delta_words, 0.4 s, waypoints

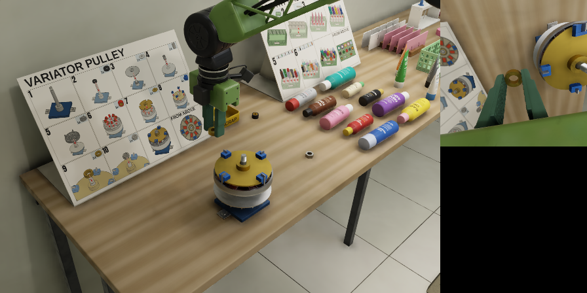R -13 563 850, 0 100 0, 67 1 -74, 25. Base. Camera 1495, 0 58 82, 100 0 0

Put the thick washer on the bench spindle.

R right 48 up 30 near 69 tipaway 0 close 9 B500500500
